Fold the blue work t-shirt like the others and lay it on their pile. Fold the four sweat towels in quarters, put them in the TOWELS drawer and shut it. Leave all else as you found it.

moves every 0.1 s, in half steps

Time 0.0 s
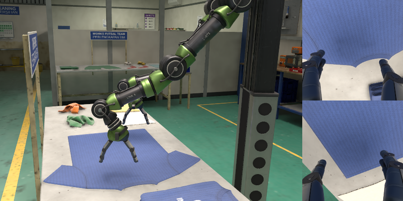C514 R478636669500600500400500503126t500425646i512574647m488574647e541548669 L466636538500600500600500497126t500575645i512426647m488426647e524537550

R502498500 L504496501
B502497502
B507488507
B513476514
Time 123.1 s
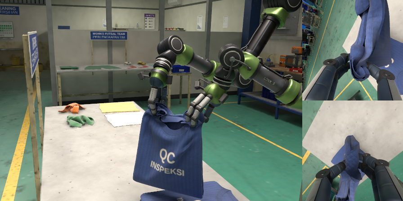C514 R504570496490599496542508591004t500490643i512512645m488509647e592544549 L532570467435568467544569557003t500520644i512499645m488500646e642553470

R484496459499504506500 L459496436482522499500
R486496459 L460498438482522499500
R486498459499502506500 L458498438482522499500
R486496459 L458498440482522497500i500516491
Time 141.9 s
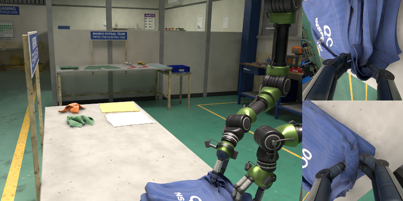C514 R563637500471595491545522587006t500488643i512513646m488510646e645559578 L574638460438577484577563510006t500519644i512496645m488497646e678560467

R508496510502500490500t500483502i500514501m500518500 L514504502504500483500t500509502i500477502m500479500
R506496510503500488500t500484502i500513501m500516501 L512500501505500481500t500510502i500480501m500477500
R506496510505500487500t500493501i500505501m500507500 L512500501505500479500t500505501i500490500m500487500
R510496511506500485500t500499500i500501500m500501500 L514500502506500477500t500501500i500498500m500495500
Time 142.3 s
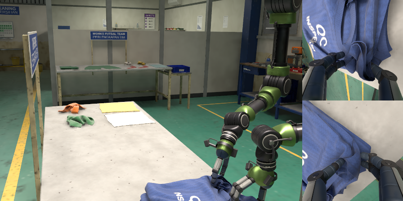C514 R564637502478597492546518587039t500471645i512527647m488527647e645559577 L576639460447584486583555512039t500528646i512472647m488473646e675560467

R512496511506500485500t500501500 L518498503506500475500i500502500m500501500
R513496514506500485500t500505499i500497499m500496499 L520496503506500477500t500497499
R515496514505500487500t500508498i500494499m500494499 L520496503506500477500t500493498i500504499m500504499
R515496512503500488500t500508498i500494499m500493499 L520496503505500479500t500491498i500506499m500506499
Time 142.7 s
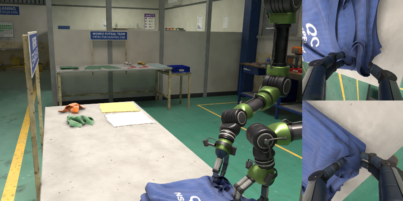C514 R566637504486599496548510587032t500475645i512525646m488524646e645559577 L580639460459591489590542513035t500525645i512474647m488474646e670559467

R517496513503500488500t500505499m500496499 L520494503505500481500t500494499i500504499m500504499
R517496513503500488500t500501500m500498500 L524496504504500483500t500498500m500502500
R519498513t500499501i500499500 L526496505503500488500i500501500
R521498516 L526498505t500501501m500500501
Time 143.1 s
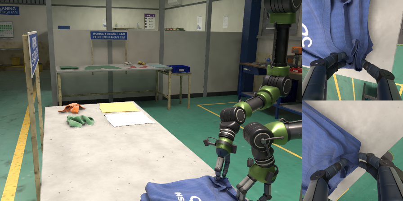C514 R569636506493600497548506587024t500479644i512521645m488520646e646559577 L583638461469595492594532514026t500520644i512477646m488477645e668559467

R523500516502500499500t500494501i500506501m500506501 L528498503t500501501
R523498516t500494501i500506501 L528500503t500501501i500500501
R523498516 L528500505
R523498516 L526498505
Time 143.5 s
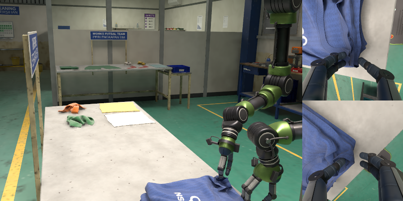C514 R573636509493600498548505588035t500473645i512525646m488525646e649559579 L588638461470595492594531514027t500521645i512477647m488477646e672559467

R523500516 L528500505
R523500516 L526498503
R523500516 L526500503t500505500i500497500m500498500
R519500513 L524498502t500506500m500497500
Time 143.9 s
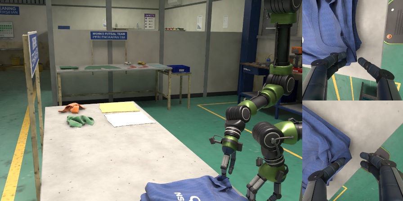C514 R576636512493600498548505588036t500473645i512526646m488526646e652558582 L592638462470595492594531514028t500522645i512477647m488477646e677560467

R514500510 L518498503
hold
hold
hold
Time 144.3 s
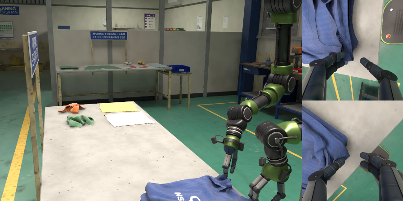C514 R578636513493600498548505588036t500473645i512526646m488526646e653558583 L594638462470595492594531514036t500527645i512474647m488474646e679560467

hold
hold
R507488504 L508490500
R513474507 L515480500
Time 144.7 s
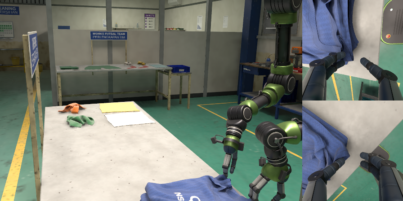C514 R578636513493600498548505588036t500473645i512526646m488526646e653558584 L594638462470595492594531514036t500527645i512474647m488474646e679560467

R513460514500498502500 L521466497
R512452519500494502500 L522456493498502501500
R502450523499486504500 L520452487495506505500
R497450526500478506500 L515450483489512510500
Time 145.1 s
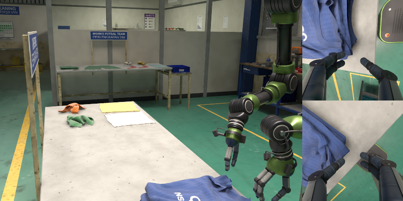C514 R579629516492600498545506589036t500473645i512526646m488526646e657556586 L598631461469595491594532513036t500527645i512474647m488474646e684559468

R490450530502474509500 L511450480486516513500
R487452534502472509500 L508450477484518514500
R484456537500472506500 L506452475484518514500
R479460540500472506500 L505454474484516514500
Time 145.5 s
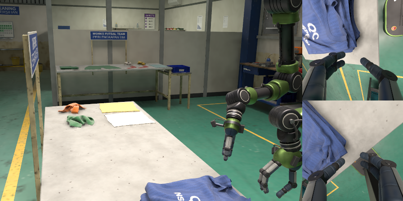C514 R577620521488599497530507595036t500473645i512526646m488526646e662556586 L599623457460591487592540500036t500527645i512474647m488474646e691558468

R475464543502472509500 L503458472484516513500
R472470544502474509500 L501462471486514513500
R473478541502478507500 L498470475489512512500
R477486531501484504500 L499478479489510510500
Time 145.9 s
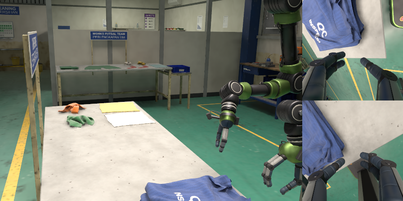C514 R573615529484599495514507599036t500473645i512526646m488526646e664556581 L599616452452586484588547489036t500527645i512474647m488474646e696557468

R487492519501490502500 L499488487
hold
hold
R500500502500500500500
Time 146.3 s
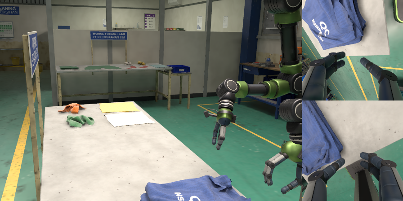C514 R571614531483598495510507599036t500473645i512526646m488526646e663556580 L598614451450585483586548485036t500527645i512474647m488474646e697557469

hold
hold
R502498500
hold
hold
L500500500
R502500500
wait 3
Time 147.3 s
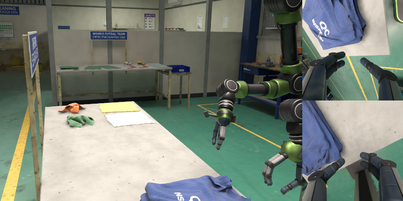C514 R571614531483598494510507599036t500473645i512526646m488526646e663556579 L598615451450585483586548485036t500527645i512474647m488474646e697557469

R493500494 L494500500t500496500i500505500m500504500
R484500490500500502500 L486500498501502502500
R473500483 L476498498t500496500i500505500m500504500
R469500477499498504500 L469498498501502504500t500496500i500505500m500504500
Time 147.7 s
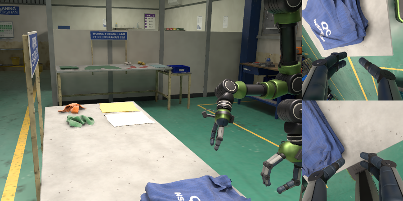C514 R568614529483598494510507599036t500473645i512526646m488526646e661557579 L595614450449584484586549485028t500523645i512479647m488478646e695558469

R462498472499498504500 L463500499t500496500m500504500
R458498469499498506500 L457502499499504504500t500497499i500503499m500502499
R453500467499498506500 L451500498501504504500t500490497i500508497m500508498
R447500464498498508500 L445500498500504506500t500498499i500503499m500502499
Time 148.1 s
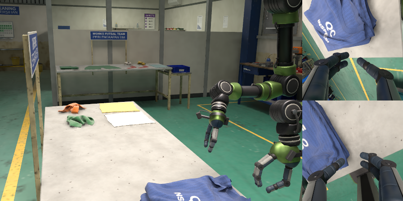C514 R560614524480598494508508599036t500473645i512526646m488526646e654558577 L587615450447583485584551483016t500516644i512485645m488483645e689559468

R443502458498498508500 L440500499500504506500t500494498i500506498m500505499
R437502455498498508500 L436502500500504506500t500504502i500496501m500498501
R436502453498498508500 L434502502500504506500
R436502453498498508500 L432502501500504506500i500495502
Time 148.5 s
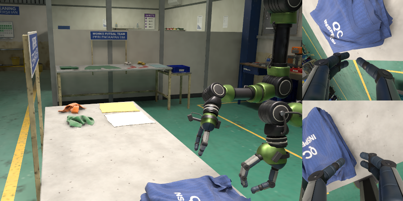C514 R548615516476597493507509599036t500473645i512526646m488526646e644559573 L576615450443581486582554482018t500518645i512483646m488483646e680559468

R438502453496498507500 L432502501500506508500
R440502454496498507500 L434504502500506508500m500499501
R440502454498498510500 L433504503502506509500
R440504454498498510500 L433504503502504507500
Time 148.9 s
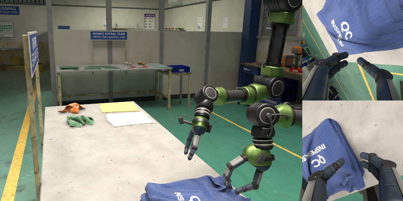C514 R537616508471595491505511599036t500473645i512526646m488526646e633559568 L564616450439579488579558479021t500519645i512482647m488482647e671559467

R442504454498498510500 L433504503500504506500
R442504454498498508500 L431506503500504506500
R440508452498496508500 L428508506500506506500
R437512449 L424510507501506504500
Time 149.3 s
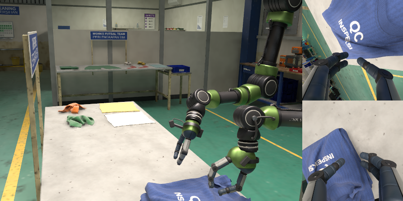C514 R527617499467594489503512599036t500473645i512526646m488526646e623558563 L551618451436577490576561477021t500519645i512482647m488482647e661558466

R433516446499498506500 L419516510499506504500
R432520443499498506500 L416520512499506504500
R434526444499498506500 L416526512499508504500
R437530447499498506500 L423528511
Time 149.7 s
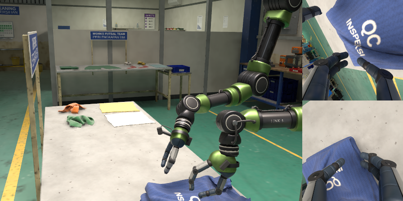C514 R514622490465593489501513599036t500473645i512526646m488526646e610554555 L536622453435575493574562474021t500519645i512482647m488482647e647555466

R447532456499498506500 L433530510500508502500
R459534465499496506500 L448530509500506502500
R477532478499496506500 L469532509500506502500
R488532489 L486532505501504502500
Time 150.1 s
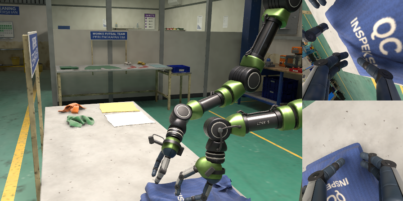C514 R507628484462592487499513599036t500473645i512526646m488526646e599548549 L527628454434575495573562471021t500519645i512482647m488482647e635550466

R499530498 L497530503
R502530500 L502530500
R502528500 L502528500
R502526500 L500526500
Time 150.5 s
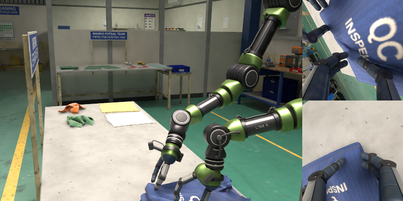C514 R507633483462592487499513599036t500473645i512526646m488526646e596545547 L527633455433574496572563471021t500519645i512482647m488482647e633549466

R502522500 L502524500
R504520501 L502520500
R504518501 L502518500
R504512501 L504514501
